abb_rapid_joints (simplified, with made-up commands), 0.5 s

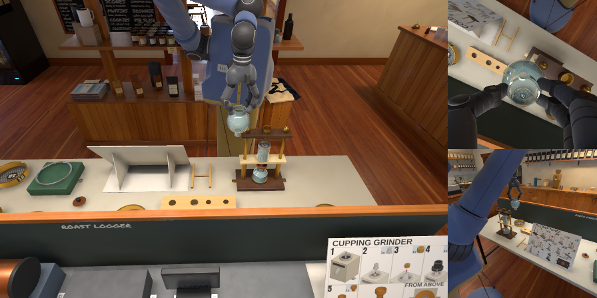R joints 137 5 -111 95 -70 45 49, 679 140 1269, 1 0 -100, -64 77 0, 44, tips 0 -34 176, 15 33 178, -15 33 178. Torso joints 671. Base. Camera 1481 268 1763, -74 -17 -65, -23 97 1
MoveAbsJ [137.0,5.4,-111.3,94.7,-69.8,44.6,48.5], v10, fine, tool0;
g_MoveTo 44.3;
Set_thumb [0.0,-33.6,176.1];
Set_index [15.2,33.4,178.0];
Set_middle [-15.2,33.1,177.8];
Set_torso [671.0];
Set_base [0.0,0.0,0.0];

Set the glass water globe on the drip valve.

MoveAbsJ [142.8,-2.0,-107.7,90.7,-68.5,52.1,54.7], v300, fine, tool0;
g_MoveTo 29.7;
Set_thumb [0.0,-14.4,170.4];
Set_index [15.2,18.1,174.1];
Set_middle [-15.2,18.9,174.0];
Set_base [0.0,-0.2,0.0];
